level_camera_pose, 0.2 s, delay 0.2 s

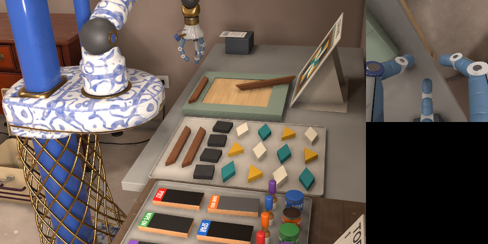R 0 727 1950, 1 100 0, -27 0 96, 45, tips 0 -30 146, 26 15 147, -26 16 147. Base. Camera 1594, -3 46 88, 100 7 0
R500682738501600500473500596045t500500500i500500500m500500500 B500500500

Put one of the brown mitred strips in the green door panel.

R517679722501600500451501587045
